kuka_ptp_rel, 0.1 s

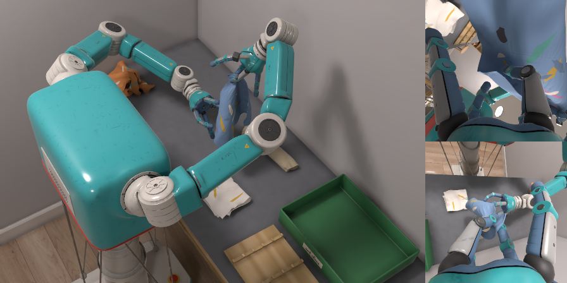R joints 97 23 -46 56 -62 111 -156, 445 -9 409, -45 35 -82, 70 71 -9, 0, tips 0 -3 124, 76 0 122, 0 5 127, -85 0 118. L joints 56 53 -72 107 -12 25 -14, 412 21 212, 0 -99 -12, 100 0 0, 33, tips 0 23 123, 95 0 110, 0 -23 123, -93 0 111. Torso joints 437. Base. Camera -270 -937 1484, 37 53 -76, 83 -55 2

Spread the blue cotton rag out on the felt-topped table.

R: GRIP(0.1)
L: GRIP(24.7)
L: SET_thumb({thumb_x 0.0, thumb_y -2.5, thumb_z 0.0})
L: SET_middle({middle_x 0.0, middle_y 2.9, middle_z 0.1})
